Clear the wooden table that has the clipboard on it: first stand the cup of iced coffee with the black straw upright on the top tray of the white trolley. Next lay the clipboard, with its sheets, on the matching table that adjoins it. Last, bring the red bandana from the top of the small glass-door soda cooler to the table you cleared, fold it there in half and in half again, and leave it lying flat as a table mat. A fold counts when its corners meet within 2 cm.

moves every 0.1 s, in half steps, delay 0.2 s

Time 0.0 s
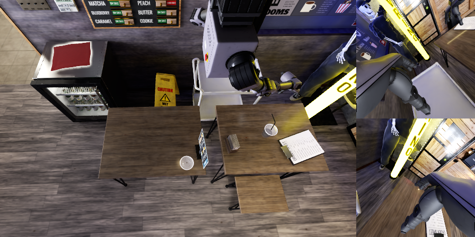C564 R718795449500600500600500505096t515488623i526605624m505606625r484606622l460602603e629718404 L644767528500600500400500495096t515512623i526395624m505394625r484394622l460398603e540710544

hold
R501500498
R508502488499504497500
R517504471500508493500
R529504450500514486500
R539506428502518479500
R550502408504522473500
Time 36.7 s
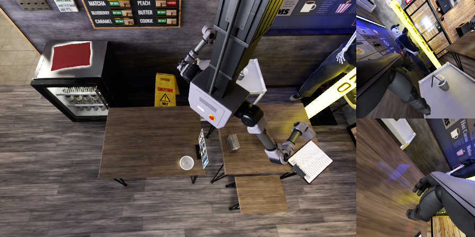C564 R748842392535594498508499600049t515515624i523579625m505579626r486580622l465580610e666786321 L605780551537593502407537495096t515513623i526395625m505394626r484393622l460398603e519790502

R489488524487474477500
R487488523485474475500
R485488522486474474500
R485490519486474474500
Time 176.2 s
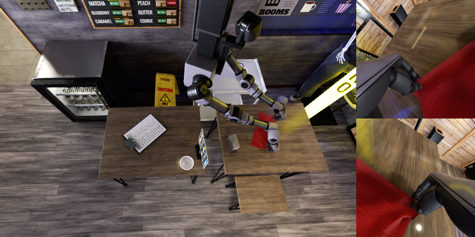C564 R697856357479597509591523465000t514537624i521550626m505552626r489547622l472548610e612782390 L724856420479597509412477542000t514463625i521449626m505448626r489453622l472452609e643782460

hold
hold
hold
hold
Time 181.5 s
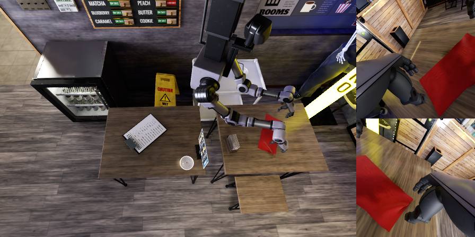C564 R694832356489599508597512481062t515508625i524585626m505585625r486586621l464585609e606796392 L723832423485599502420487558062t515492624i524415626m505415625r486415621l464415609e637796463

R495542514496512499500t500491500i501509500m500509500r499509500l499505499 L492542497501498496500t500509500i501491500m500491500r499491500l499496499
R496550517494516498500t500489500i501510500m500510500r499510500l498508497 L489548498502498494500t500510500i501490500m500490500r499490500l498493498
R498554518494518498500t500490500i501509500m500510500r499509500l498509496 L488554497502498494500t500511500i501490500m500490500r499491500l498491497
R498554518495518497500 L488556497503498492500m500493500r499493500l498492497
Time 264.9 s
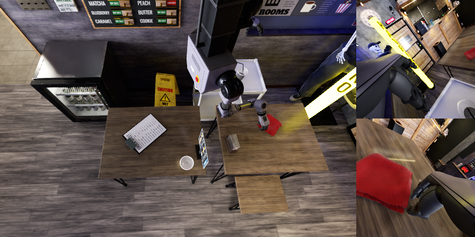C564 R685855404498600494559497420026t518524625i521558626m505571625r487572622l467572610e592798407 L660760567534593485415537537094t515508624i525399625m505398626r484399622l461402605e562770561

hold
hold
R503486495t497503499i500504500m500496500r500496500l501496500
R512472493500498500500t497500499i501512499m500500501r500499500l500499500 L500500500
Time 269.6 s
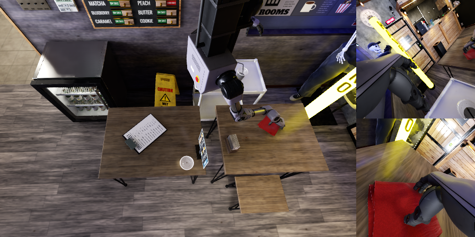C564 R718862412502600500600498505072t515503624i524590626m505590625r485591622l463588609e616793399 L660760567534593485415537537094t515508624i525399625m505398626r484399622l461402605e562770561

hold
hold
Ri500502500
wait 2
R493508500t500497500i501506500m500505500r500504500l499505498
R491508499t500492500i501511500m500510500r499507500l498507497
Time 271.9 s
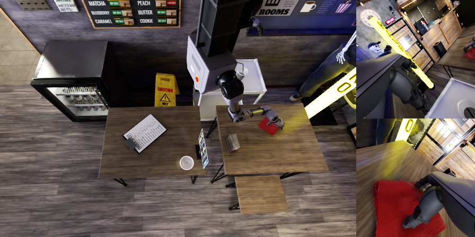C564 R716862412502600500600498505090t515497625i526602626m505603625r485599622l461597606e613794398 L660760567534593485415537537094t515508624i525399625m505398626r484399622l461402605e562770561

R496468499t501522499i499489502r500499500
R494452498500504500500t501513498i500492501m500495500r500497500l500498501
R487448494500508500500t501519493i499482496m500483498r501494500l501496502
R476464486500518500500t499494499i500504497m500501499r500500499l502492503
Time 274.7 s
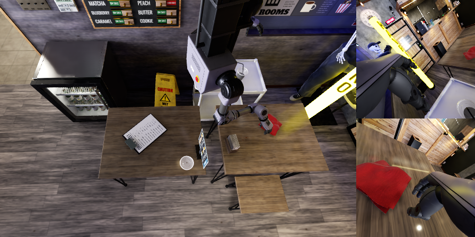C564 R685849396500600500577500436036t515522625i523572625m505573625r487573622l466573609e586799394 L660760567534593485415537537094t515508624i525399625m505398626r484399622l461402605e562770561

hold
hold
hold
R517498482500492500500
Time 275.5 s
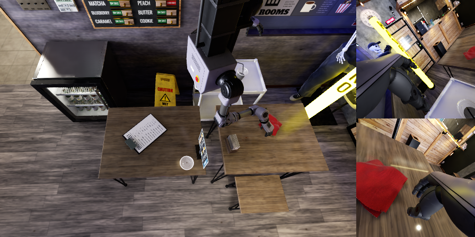C564 R690849389501600500581499442036t515522625i523572625m505573625r487573622l466573609e589799386 L660760567534593485415537537094t515508624i525399625m505398626r484399622l461402605e562770561

R569492419498466496500
R562500426498464496500
R554506435498462496500
R536510454501462496500
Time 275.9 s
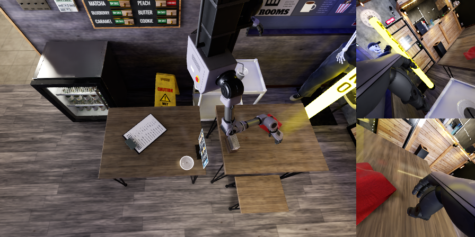C564 R704848373502600499593497463036t515522625i523572625m505573625r487573622l466573609e599793368 L660760567534593485415537537094t515508624i525399625m505398626r484399622l461402605e562770561

R521510473502462494500
R510512482502460494500
R508512484500460493500
R508510484500460493500
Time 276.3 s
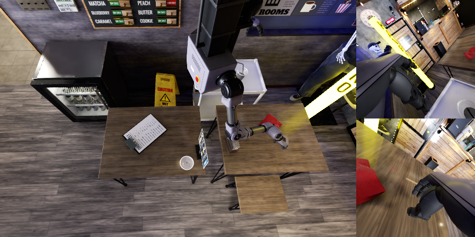C564 R709850366506600500599494490036t515522625i523572625m505573625r487573622l466573609e603789359 L660760567534593485415537537094t515508624i525399625m505398626r484399622l461402605e562770561

R509512487502460494500
R507514486502460494500
R507516486502458494500
R507516486502460494500
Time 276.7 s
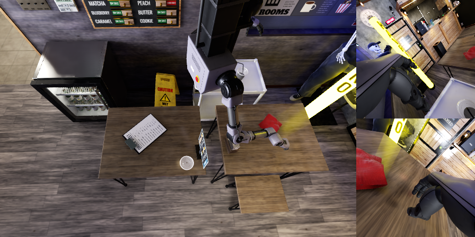C564 R711853363510599503598490519036t515522625i523572625m505573625r487573622l466573609e605785353 L660760567534593485415537537094t515508624i525399625m505398626r484399622l461402605e562770561

R507516486502460494500
R507516486502458494500
R506514487501460496500
R507512490502464497500
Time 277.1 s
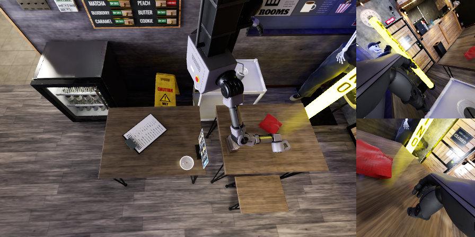C564 R713856359513599507588485545036t515522625i523572625m505573625r487573622l466573609e612780350 L660760567534593485415537537094t515508624i525399625m505398626r484399622l461402605e562770561

R507508493502474497500
R504506498501484498500
hold
hold
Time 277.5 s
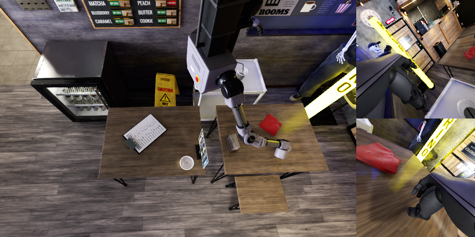C564 R714858358514599510577483561036t515522625i523572625m505573625r487573622l466573609e621777351 L660760567534593485415537537094t515508624i525399625m505398626r484399622l461402605e562770561

R498500499500500500500
hold
hold
R506484509t500498500i500501500m500501500r500501500l500501500
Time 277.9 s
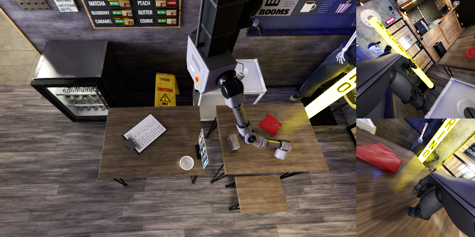C564 R714858358514599510577483562036t515522625i523572625m505573625r487573622l466573609e621777351 L660760567534593485415537537094t515508624i525399625m505398626r484399622l461402605e562770561

R514468519t500495500i500505500m500505500r500505500l499505500
R524452533t500493500i501507500m500507500r499507500l499506500
R526450547499500502500l499505500
R523462569497496505500
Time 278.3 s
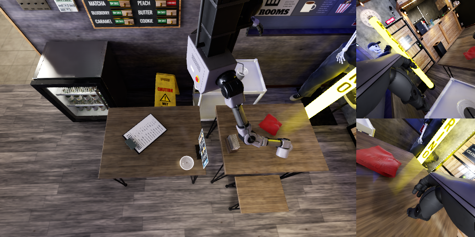C564 R717853361514599510577483562045t515517625i523577625m505577625r487577622l466578609e620777350 L660760567534593485415537537094t515508624i525399625m505398626r484399622l461402605e562770561

R518480587494492506500
R516494598493492507500
R514500597492492509500
R514502597492492509500
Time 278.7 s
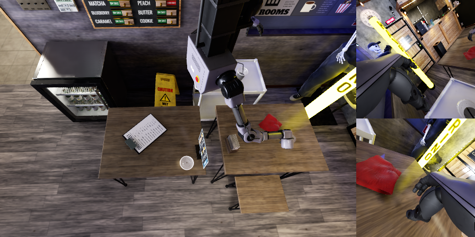C564 R721847377509599507575488565050t515515625i523579625m505580625r486580622l465580609e622781359 L660760567534593485415537537094t515508624i525399625m505398626r484399622l461402605e562770561

R513502595492490509500
R512504597492490509500
R512510590492492509500
R508526566494494506500
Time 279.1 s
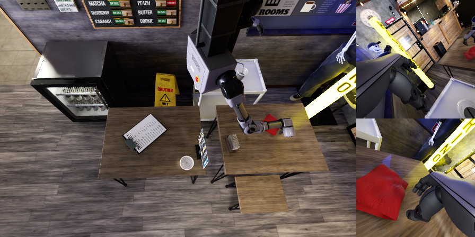C564 R723848397502600502571497571050t515515625i523579625m505580625r486580622l465580609e628784376 L660760567534593485415537537094t515508624i525399625m505398626r484399622l461402605e562770561

R506542541
R502550516499500502500
R499548504
R500534500
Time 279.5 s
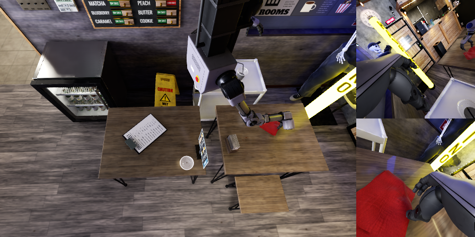C564 R725856406499600499569501572050t515515625i523580625m505580625r486580622l465580609e633783387 L660760567534593485415537537094t515508624i525399625m505398626r484399622l461402605e562770561

R498522499
hold
hold
hold
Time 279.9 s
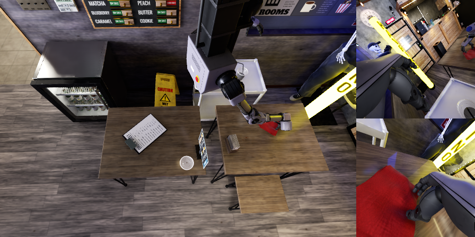C564 R724861406499600499569501572050t515515625i523580625m505580625r486580622l465580609e635781389 L660760567534593485415537537094t515508624i525399625m505398626r484399622l461402605e562770561

R501502498
R501504498
R500506500
R500506500
R499506502
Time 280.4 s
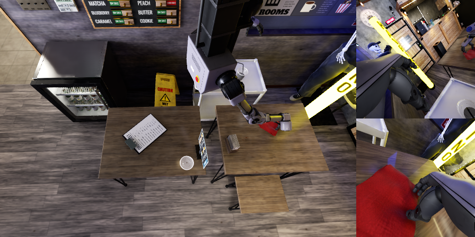C564 R725861406499600499569501572050t515515625i523580625m505580625r486580622l465580609e636781389 L660760567534593485415537537094t515508624i525399625m505398626r484399622l461402605e562770561

R500506500
hold
R498506499
hold
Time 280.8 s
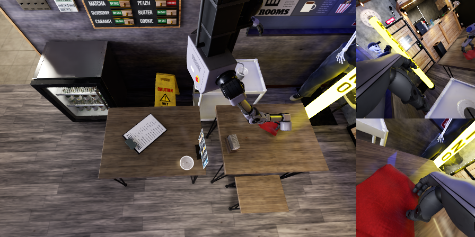C564 R725862406499600499569501572050t515514625i523579625m505579625r486580622l465580609e636781390 L660760567534593485415537537094t515508624i525399625m505398626r484399622l461402605e562770561

hold
Ri500501501
R497506498t500496500i500505501m500504501r500504500l499504500
R493506496t500492499i501510500m500509500r499507500l499506500
R492506494t500487499i501515500m500514500r499510500l499506500
R492506494500500500500t500486499i502516500m500515500r499508500l499505500
R491506496t500488499i501515499m500511500
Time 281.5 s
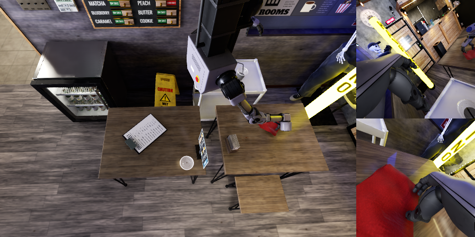C564 R725862406500600499569501572059t515510624i524583625m505584625r486585622l464585609e636781389 L660760567534593485415537537094t515508624i525399625m505398626r484399622l461402605e562770561

R492506497t500492499m500506499l500502500
R492506497t500503501i500504500m500501500r500499500
R492504497t500515501i500495501m500495500r500498500
R492506497t501526500i499488501m500491500
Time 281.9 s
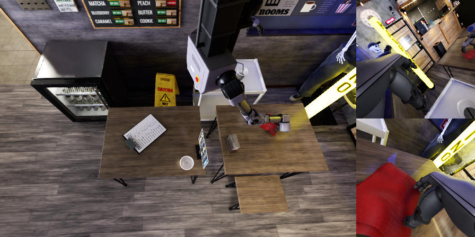C564 R724862405500600500569500572084t515498623i525596625m505597625r485591622l463589609e634782387 L660760567534593485415537537094t515508624i525399625m505398626r484399622l461402605e562770561

Rt501529498i499484501m500490500
Rt501520498i499486500m500492500r500497500l500498500
R494508498t501509498i499489499m500493500r501494500l501495500
Rt500500499i499492499m500493500r501491500l501493500
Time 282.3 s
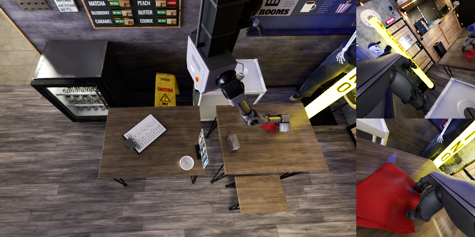C564 R723862405500600500569500572049t515524624i524588626m505588625r485589622l463588609e633783387 L660760567534593485415537537094t515508624i525399625m505398626r484399622l461402605e562770561

Rt500498500i500494499m500494500r501490500l501493499
Rt500497501m500496500r501491500l501493498
Rm500497500
Rt500498501r500496500l500498500
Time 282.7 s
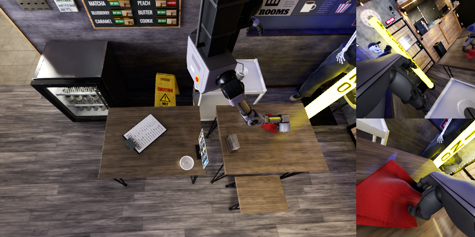C564 R723862404500600500569500572038t515526623i524580625m505580625r486578622l466577610e634782387 L660760567534593485415537537094t515508624i525399625m505398626r484399622l461402605e562770561

Rt500498501l500499500
Rm500499500r500498500l500498500
Rt500497501
Rr500499500
Rl500499500
Rr500499500
hold
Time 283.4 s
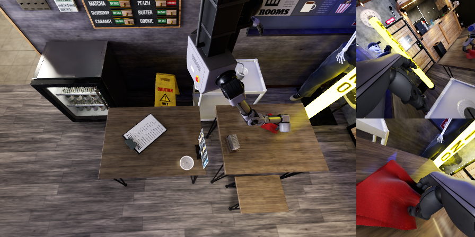C564 R723862404500600500569500572039t515524624i523579625m505577625r487572622l467572609e634782387 L660760567534593485415537537094t515508624i525399625m505398626r484399622l461402605e562770561

hold
hold
Rt500498500
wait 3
Rt500494501i500501501m500503501r500504501l499504501
Rt500484502i501509501m500511501r499515501l497514500
Rt500476501i501516500m500518500r498521500l496518499
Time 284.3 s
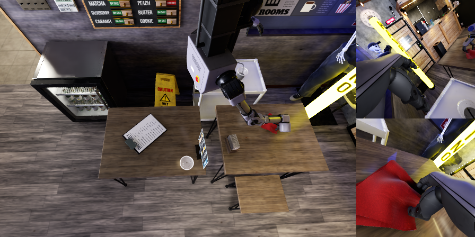C564 R723862404500600500569500572040t515523624i523579625m505577625r487572622l467573609e634782387 L660760567534593485415537537094t515508624i525399625m505398626r484399622l461402605e562770561

Rt500478499i502516499m500516499r498520499l497516497
Rt500482498i501512499
Rt500487498i501508499m500505500l499504498
Rt500490498m500502500r500501500
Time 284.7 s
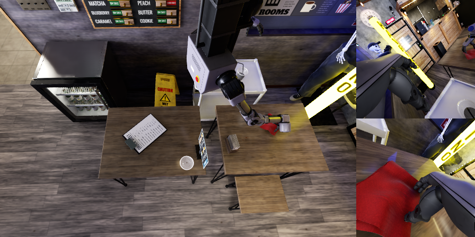C564 R723862404500600499569501572078t515501625i525594626m505595625r485595622l462593608e634782387 L660760567534593485415537537094t515508624i525399625m505398626r484399622l461402605e562770561

hold
Rt501497499m500499500
Rt501500500m500499500
Rt501502501i500501500
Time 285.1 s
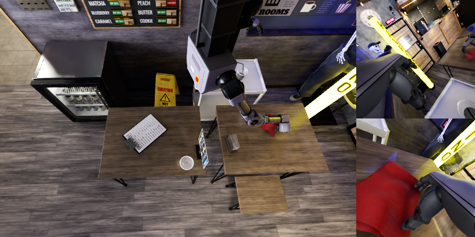C564 R723862404500600499569500572093t515491623i525599625m505597625r485597622l463592608e633783387 L660760567534593485415537537094t515508624i525399625m505398626r484399622l461402605e562770561

R497506501t500503501
Rt500504501i500500499
Rt500506501i500499500m500498500r500498500l500502499
Rt500512502i500496501m500497500r500495500l500499500
Rt500515502i499493501m500496500r501494500
Rt500511502i500494501
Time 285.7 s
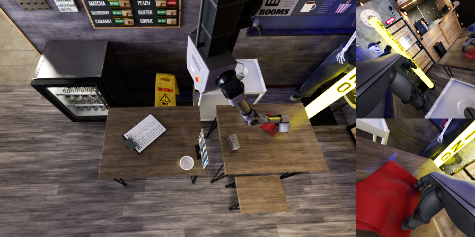C564 R723862404500600500569500572089t515493624i525598625m505597625r485596622l463591608e634782387 L660760567534593485415537537094t515508624i525399625m505398626r484399622l461402605e562770561

Rt500508501l500502500
Rt500505500m500499500r500498500l500502500
Ri500498500
Rt500503500i500499500
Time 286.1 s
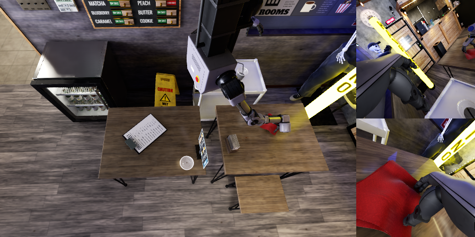C564 R723862404500600499569501572079t515500625i525594626m505593625r485591622l463589609e634782387 L660760567534593485415537537094t515508624i525399625m505398626r484399622l461402605e562770561

Rt501502500
R493506500t501498501i500503501m500505501r499506501l499506498
R491506499t501491500i501507500m500511501r499510500l498510496
R492508497t500489498i501509499m500512500r499514500l497513494
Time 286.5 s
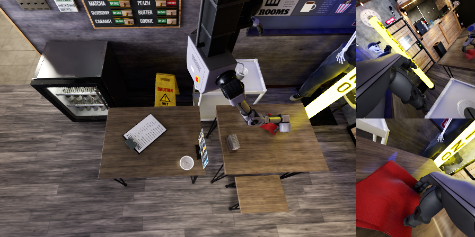C564 R723862404500600499569501572080t515499625i525595626m505594625r485591622l463589609e634782387 L660760567534593485415537537094t515508624i525399625m505398626r484399622l461402605e562770561

R492508497t500490498i501509498m500509500r499510499
R492506497t500492497i501507497m500507499r499507499
R492506497t501494498i501505498m500506499
Rt501497499r500501500
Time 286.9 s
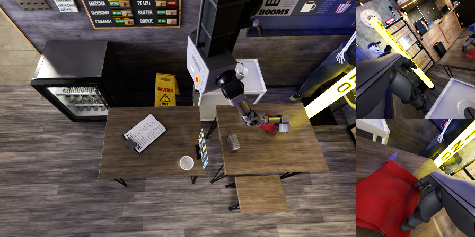C564 R722862403500600499569500572096t514487623i526604625m505605626r484605622l461599605e632783386 L660760567534593485415537537094t515508624i525399625m505398626r484399622l461402605e562770561

hold
Ri500503499
Rt501500500
Rt500501500m500501500
hold
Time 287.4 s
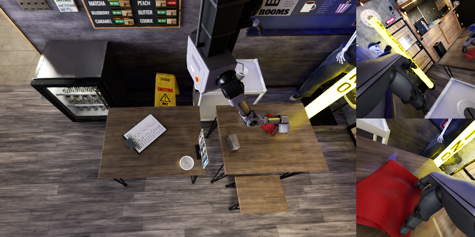C564 R722862403500600500569500572096t515485622i526607624m505608625r484606622l461600604e632783386 L660760567534593485415537537094t515508624i525399625m505398626r484399622l461402605e562770561

Rt500502501m500500501
R498502503m500499501
R496496502i500501500
R497488501t500501500i500499500m500499500
R498472499t500501500i500498501m500499500
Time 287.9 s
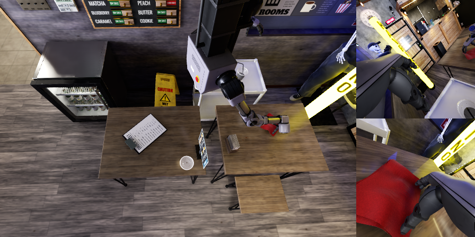C564 R722862403500600499569500572096t515487623i526608623m505608625r484606622l461600604e632784385 L660760567534593485415537537094t515508624i525399625m505398626r484399622l461402605e562770561

R500452500m500499500
R496440499
R489442498500504500500
R482458495500518500500
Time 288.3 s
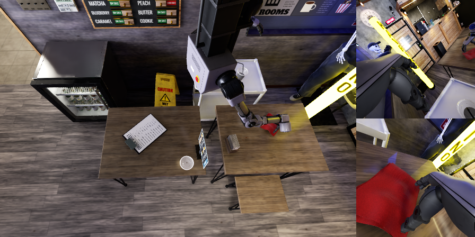C564 R721855403500600499569501572096t515488623i526606624m505607626r484606622l461600604e628786382 L660760567534593485415537537094t515508624i525399625m505398626r484399622l461402605e562770561

R476478493502532501500
R470492494502538501500
R468496493500538500500
R467498492500540500500
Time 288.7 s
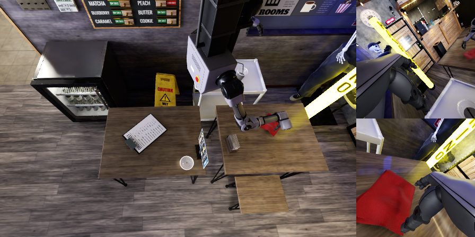C564 R717848402500600500580501561096t515488623i526606624m505607626r484606622l461600604e618790378 L660760567534593485415537537094t515508624i525399625m505398626r484399622l461402605e562770561

R463498490500540500500
R463498490500540500500
R465498491500540500500
R467498492500540500500
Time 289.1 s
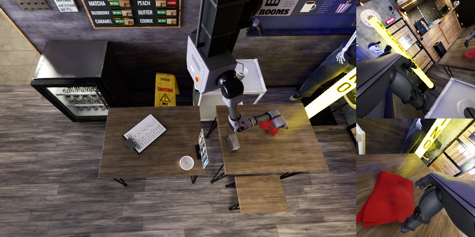C564 R710847400500600500593500536096t515488623i526606624m505607626r484606622l461601604e607794378 L660760567534593485415537537094t515508624i525399625m505398626r484399622l461402605e562770561

R465498491500540500500
R465498491500540500500
R465498491500540500500
R467498492500540500500
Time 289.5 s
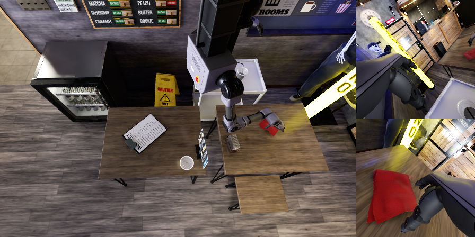C564 R703846398500600500600500508096t515488623i526606624m505607626r484606622l461601604e598797380 L660760567534593485415537537094t515508624i525399625m505398626r484399622l461402605e562770561

R465498491500540500500
R465498491500540500500
R462498491500540500500
R465498491500540500500
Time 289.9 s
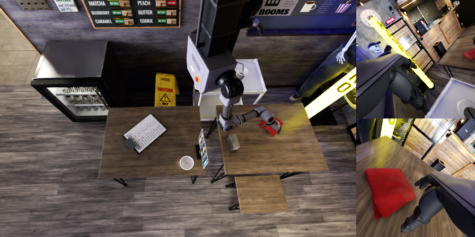C564 R696846396500600500598500480096t515488623i526606624m505607626r484606622l461601604e591798384 L660760567534593485415537537094t515508624i525399625m505398626r484399622l461402605e562770561

R467498492499536502500
R476498493499530502500
R483498496500520500500
R492500497500510500500
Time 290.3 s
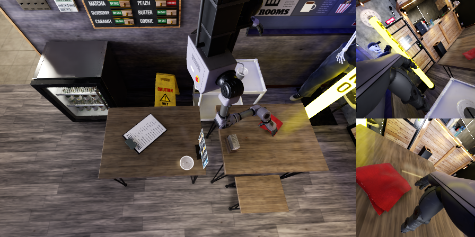C564 R689845395500600500589500454096t515488623i526606624m505607626r484606622l461601604e587799388 L660760567534593485415537537094t515508624i525399625m505398626r484399622l461402605e562770561

hold
hold
hold
hold
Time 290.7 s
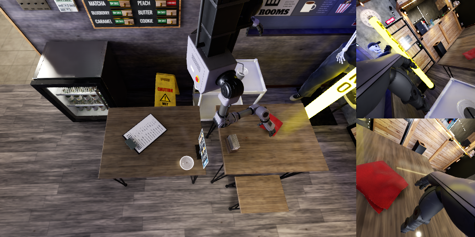C564 R687845394500600500586500448096t515488623i526606624m505607626r484606622l461601604e586799388 L660760567534593485415537537094t515508624i525399625m505398626r484399622l461402605e562770561

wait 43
Rt500502501i500499500m500499500l500499501
R508502503t500509502i500496502m500496500r500496500l501497502
R517506507500502500500t500513501i499493501m500492500r501493500l501494503
R529508510t500513501i499491501m500490500r501490500l502492503
R535510512500502500500t500504500i499491500m500490500r501490500l501496502
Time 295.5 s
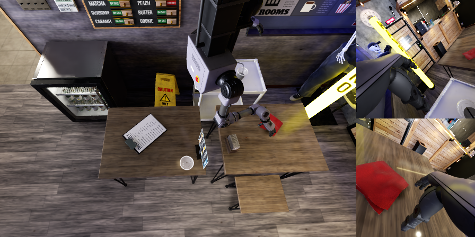C564 R689846395500600500585500448090t515496625i526601626m505602625r484602622l461597606e588799389 L660760567534593485415537537094t515508624i525399625m505398626r484399622l461402605e562770561

R538512511498502499500t500503500m500495500r500495500l500498501
R540514512498502499500i500500499m500495500r500495500l501497501
R540512512500502500500i500498500m500496500l501497501
R538512511500502500500t500504500i500499500m500499500
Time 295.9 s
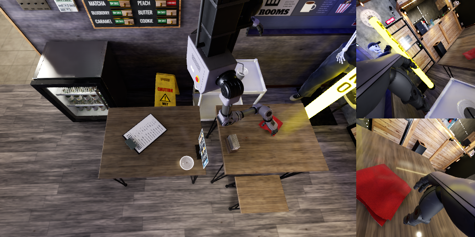C564 R696848397500600500585500447075t515503625i525593626m505593625r485593622l463591608e595799393 L660760567534593485415537537094t515508624i525399625m505398626r484399622l461402605e562770561

R535516509t500513500i500493500m500498500r500499500
R530524509498502499500t499500500i500499500m500499500
R518532505i500499500
R508534503
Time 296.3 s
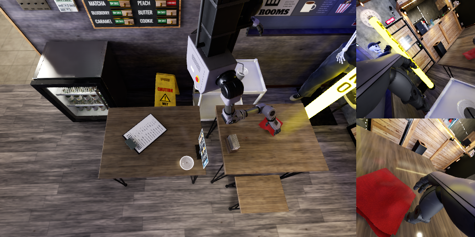C564 R704852399500600499584500446063t515511625i524588626m505590625r485590622l463590609e603797396 L660760567534593485415537537094t515508624i525399625m505398626r484399622l461402605e562770561

R502536501
R500532500
R500524500
R500516500
